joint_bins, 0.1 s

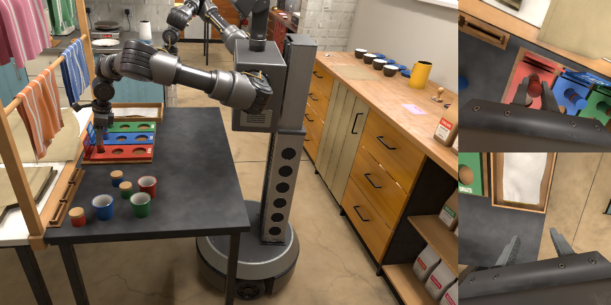R joints 129 40 -114 129 -72 18 -33, 441 -262 167, 10 1 -99, 49 -87 4, 61. L joints 112 17 -124 85 -64 11 -6, 636 204 79, 20 6 -98, 30 -95 0, 25. Torso joints 626. Base. Camera 171 1295 722, -3 -85 -52, -100 0 5

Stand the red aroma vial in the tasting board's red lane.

128 128 128 128 128 128 128 141 127 128 128 128 128 128 128 52 128 128 128 128
